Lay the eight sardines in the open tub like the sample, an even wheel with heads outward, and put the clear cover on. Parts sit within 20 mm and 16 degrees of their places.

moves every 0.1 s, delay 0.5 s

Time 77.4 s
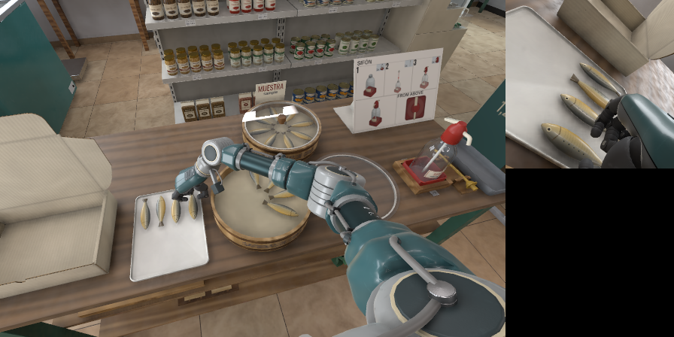C550 R453668362498600504402498479015t517525606i517567607m506544573r490540566l479539559e544604322

hold
hold
R499500499t500505500i500495500
R499501499501500500500
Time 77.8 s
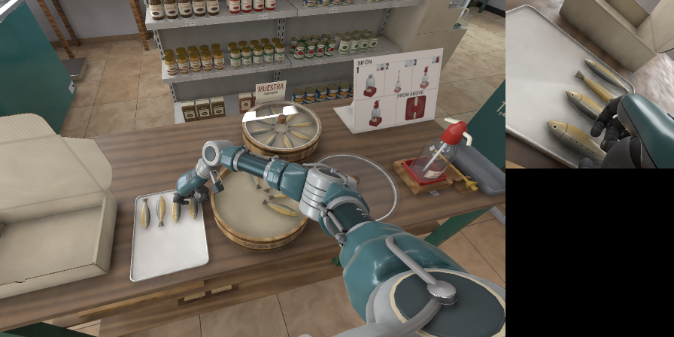C550 R453672361499600499402499479015t517526607i517569608m506543574r490540566l478539560e540605321

R499501499i501495500
Ri501495500
Ri501495500
Rt501502500i500501500
Rt501499499i500499499
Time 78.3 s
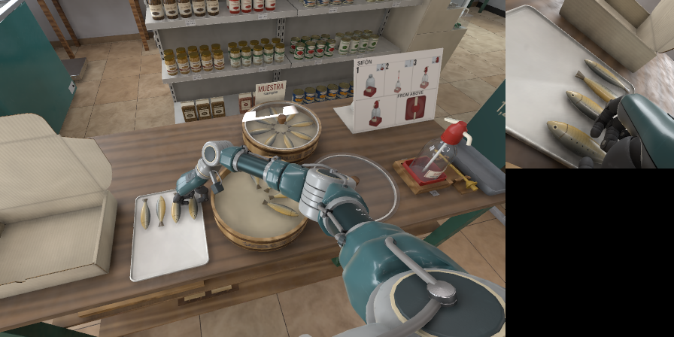C550 R453672361499600499402499479011t517528607i517566608m506543574r490540566l478539560e539605321

Rt500501498i500497498m500500499r500500499l501500499
Rt500503498i501494498m500500497r500500497l501500497
Rt500504499i501495498m500500497
Rt500502500i500497500m500500497r500500497l501500497
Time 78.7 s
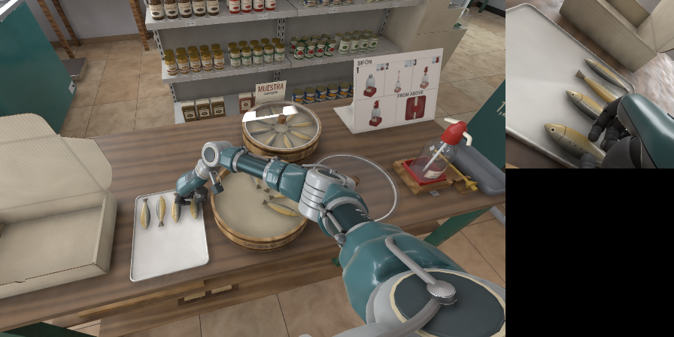C550 R453672361499600500402499479006t517531607i518561608m506543574r490540566l478539560e539605321

Rt500502500i500497500m500500497r500500497
Rt500502500m500500497l500501498
Rt500503499i500497499m500500497r500501498
Rt501504499i501496499m500500497r500501498l500501498
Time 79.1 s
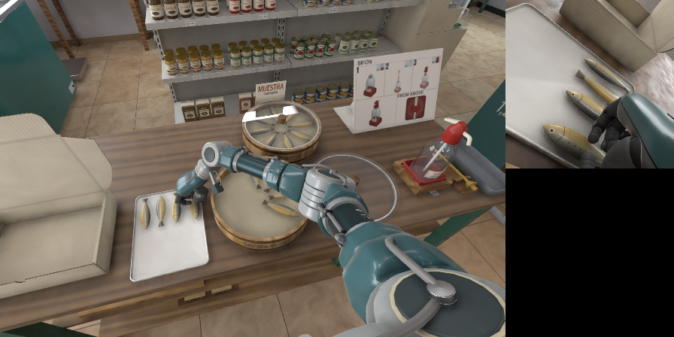C550 R453672361499600500402499479003t518533605i519558606m506543572r490540564l479539558e539605321

Rt501504499i501496499m500500497r500501497l500501498
Rt500504499l500501498
Ri500497499m500501498r499501498l500501498
Rt500503499r499501498
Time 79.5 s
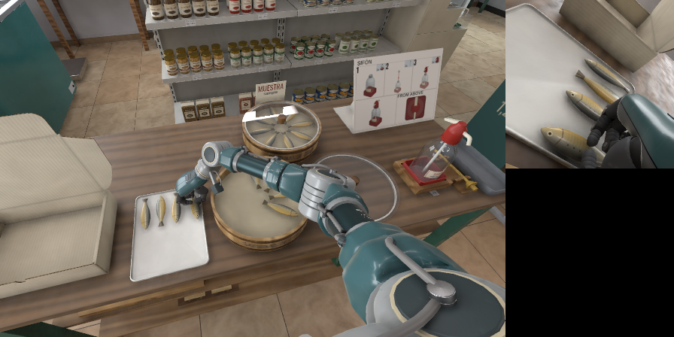C550 R453672361499600500402499479000t518536605i519554606m506543568r490540561l479540555e539605321

Rt500502502i500500502m500500510r500499508l500498507
Rt500496502i499508502m500499507r500499506l500498505
R500499499t500491502i498513502m500500505l500499504
R500498499t499485501i497517501m500500502r500500502l500500502
R500494499t499484501i498515500
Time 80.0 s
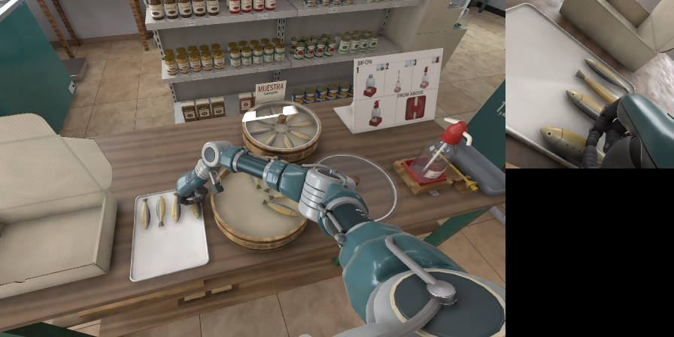C550 R453672361499600500402499479000t518539604i520551605m506544564r490541558l479541552e539605321

R500488499t499486501i499508500m500500502r500500502
R500479499t500495500m500500502l501500501
R500473499t500501500r500500501
R501474499500500499500
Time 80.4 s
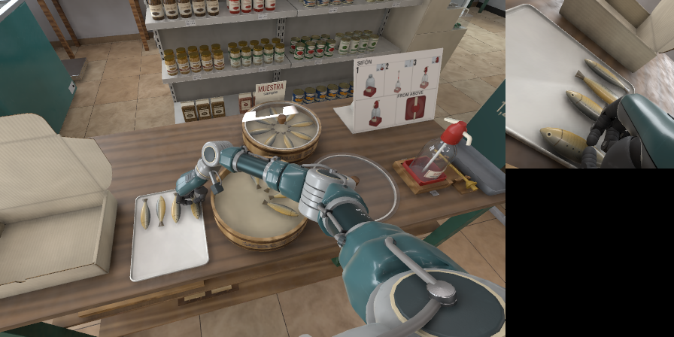C550 R453672361499600500402499479000t518537605i519558607m506543571r490540563l478539557e539605321

R501480498e504489507
R501490498500500499500
R500495499
hold
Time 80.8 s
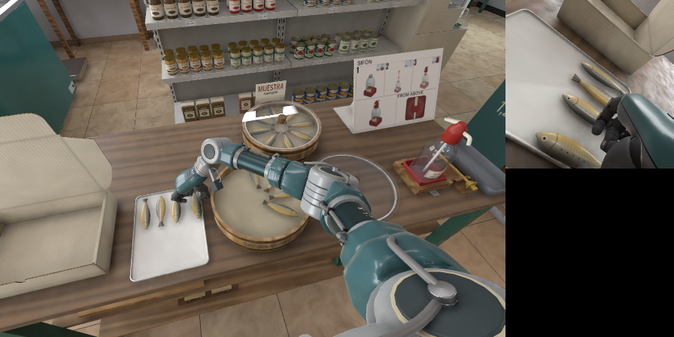C550 R453667361499600500402499479022t517520607i517572608m507543574r490540565l478539559e541604322

hold
R500509500500498500500t501505500i501495500
R501518501500496500500
R501523501500495499500t500504500i500495500
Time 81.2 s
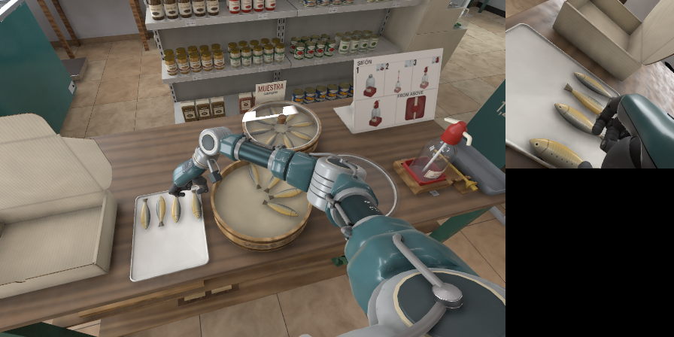C550 R453659361499600500402499479020t517522607i517572608m506543575r490540566l479539559e544600324

R500521501500495500500i500496500
R500518500t500501500
R501515499t500502500
R500510499t500500499i500498499
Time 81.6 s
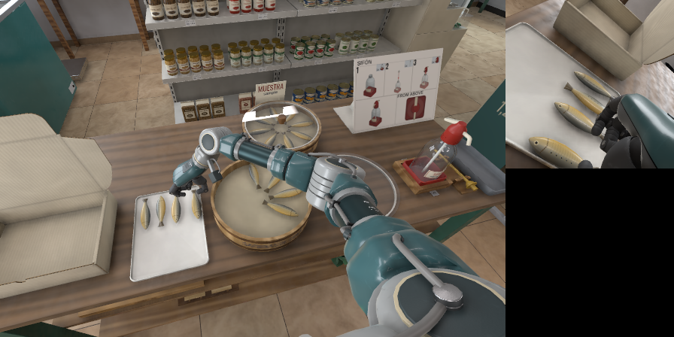C550 R454662362500600500403500478016t517525607i517569608m506543575r490540566l479539559e543600324

R499507499t500502499i501496499m500500498r500500498l500500499
R496503498t500499500i500499500m500501500r499500500l500500501
R494500497t500503499i500499499m500500499r500500499l500500499
R492499496t500501500i499503501m500500501r500500501l500500501
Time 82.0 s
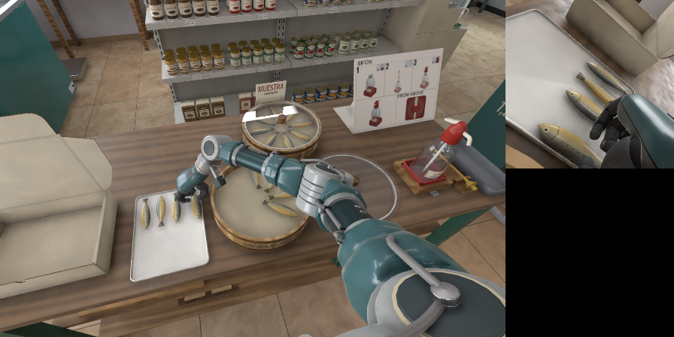C550 R454670362500600500404500472011t517528607i518564608m507543575r490540566l479539559e538603322

R492499496
R495500497
hold
Rt500499501
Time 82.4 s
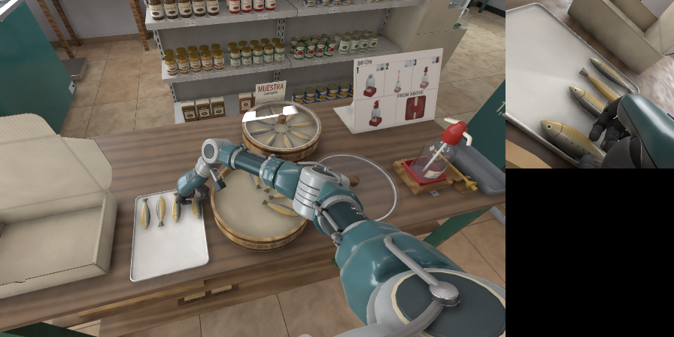C550 R453673362500600500404500472009t517529606i518562607m507544574r490540565l479539559e536604321

Ri500499500
hold
R500496498t500494501i500505499
R500491498500499499500t500492499i499509499
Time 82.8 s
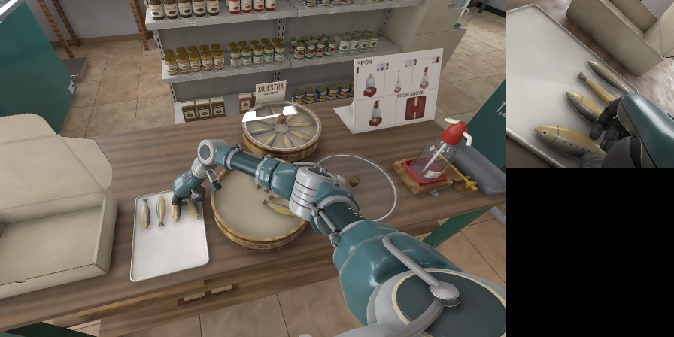C550 R451673362500600500404500473008t517530606i517565608m507543574r490540566l479539560e534604321

R500484499t500493500i499507500
R500479499t499498500
R500480499501500500500
Rt500501500i500499500
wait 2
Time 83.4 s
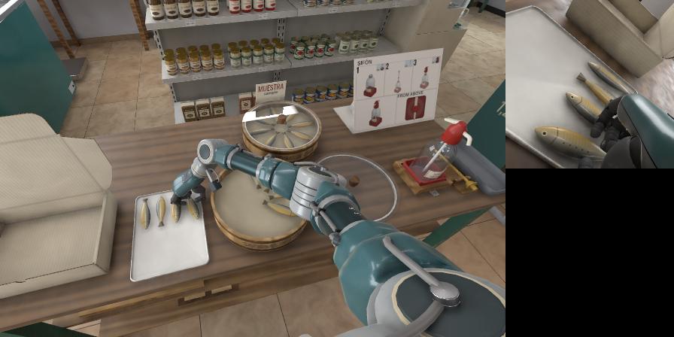C550 R451671361500600500404500472016t517524607i517569607m507543574r490540566l479539560e535604322

hold
R500507497503494502500t500502500i500497500
R500515496506488505500t500501500i500498500l500500499
R500519496507488505500t500504499i500496499m500500498r500500498l500500498
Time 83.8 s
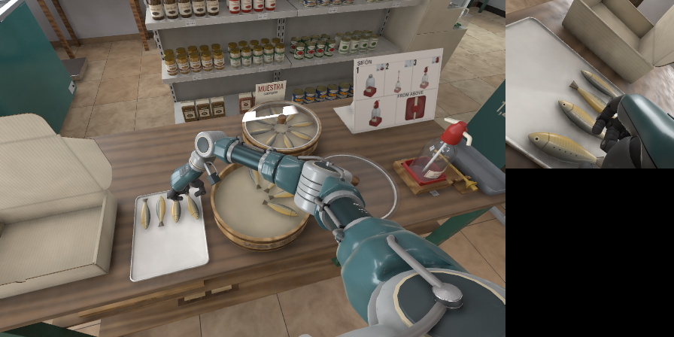C550 R451665362500600501404501472020t516522607i517572608m507543574r490540566l479539560e537602323

R499517498505491504500t500499500i500499500m499500500r500500501l501500500
R500513498t500502499i500497499m500500499r500500499l501500500
R500509498t500500501i500501500m500500501r500500501l500500501
R500504499t500501500i500499500
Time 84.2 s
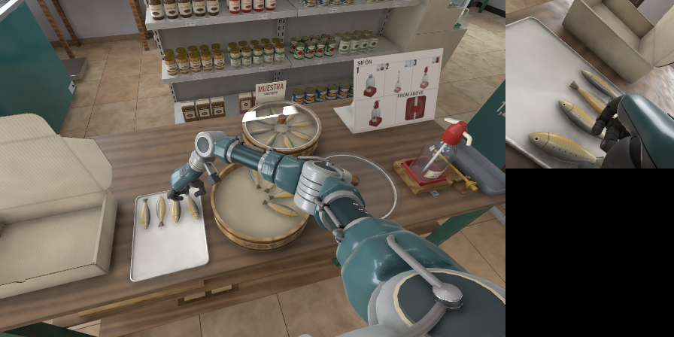C550 R451665362500600501404501471019t517523606i517571608m507543574r490540566l479539560e537602323

Ri500501501
R500502499
Rt501500501
hold
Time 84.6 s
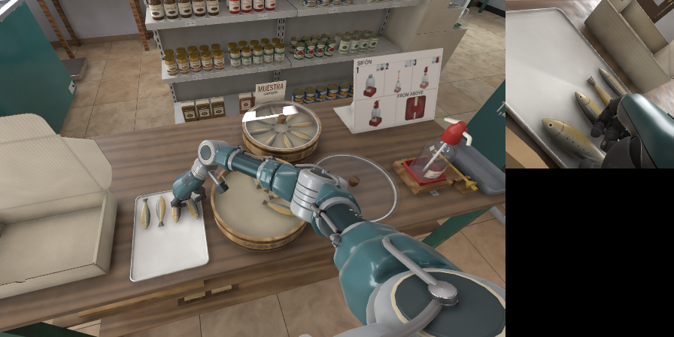C550 R451673361494599508410498457015t517525606i517568607m506543574r490540566l479539559e535605321

hold
Rt500505501i500495500
hold
Rt500504500i500495500
Rt500499500i500499499
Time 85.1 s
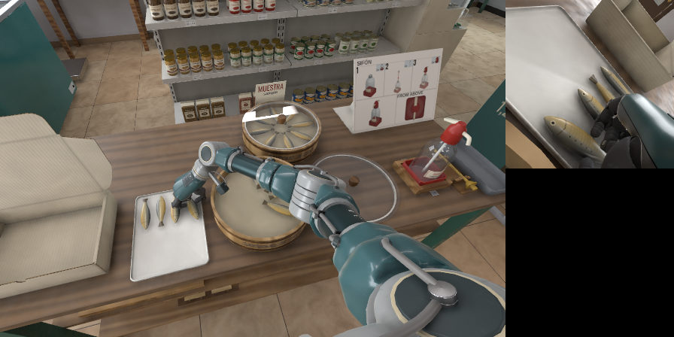C550 R451674362494599508410498457014t517526606i517568608m506543574r490540566l478539560e534606321

Rt501501499i501496498m500500499r500500499l501500499
Rt501502499m500500497r500500497l501500497
Rt501504499i501496498
Rt500503499m500500497r500500497l500500497
Ri500496499m500500497r500500497
Rm500500497l500501498
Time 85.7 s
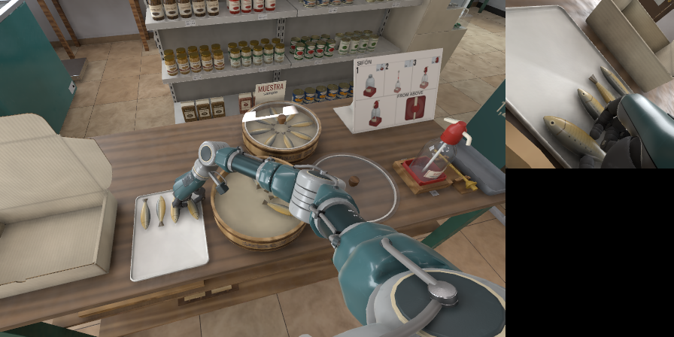C550 R450674362494599508410498457010t517528606i517565608m506543574r490540566l478539560e534606321

Rr500501498
hold
hold
hold
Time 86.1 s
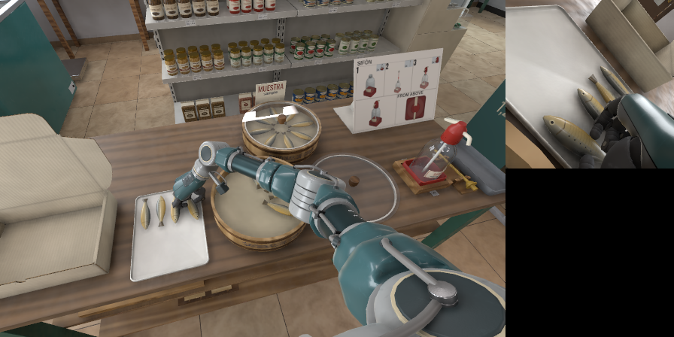C550 R450674362494599508410498457009t517529606i518564607m506543570r490540562l479539556e534606321

R500499498
R499497499
R499492499
R499486499t500503499i501495498m500501498r500501499l500500499
R500478499t500504498r500501498l500501498e507490507
R500471499501500501500t500505498i501494497m500500497
R500468499507500503500m500500497r500501498l500501498
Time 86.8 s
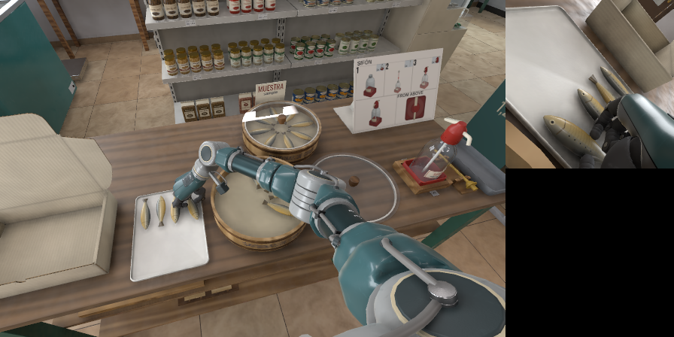C550 R451673361494599508410498457009t517529606i518564608m506543568r490541560l479540555e535606321

R500470498513501506500
R501474498517501508500
R501478498518502509500m500501499r499501498l500500499
R501480498518502509500
